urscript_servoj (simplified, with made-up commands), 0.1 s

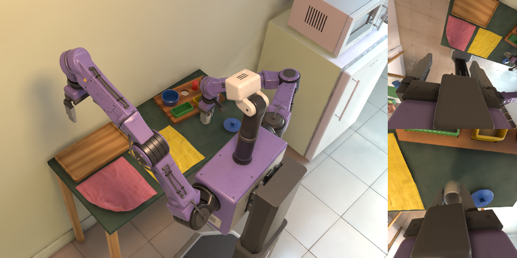R joints 87 78 83 123 -66 -99 75, 413 -309 78, 1 0 -100, 0 -100 0, 39. L joints 153 6 7 39 55 -153 65, 518 277 543, 0 0 -100, 0 -100 0, 94. Torso joints 706. Base. Camera -324 854 1672, 36 -52 -78, -77 -63 7
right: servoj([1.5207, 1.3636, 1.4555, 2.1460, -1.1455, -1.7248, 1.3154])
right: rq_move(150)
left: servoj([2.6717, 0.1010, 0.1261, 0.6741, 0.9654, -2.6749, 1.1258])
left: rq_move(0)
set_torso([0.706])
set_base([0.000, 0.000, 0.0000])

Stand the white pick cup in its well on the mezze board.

right: servoj([1.5234, 1.2793, 1.5252, 1.9583, -1.0528, -1.8081, 1.1318])
right: rq_move(178)
left: servoj([2.6652, 0.0995, 0.1269, 0.6663, 0.9704, -2.6805, 1.1312])
set_base([0.000, 0.000, -0.0002])
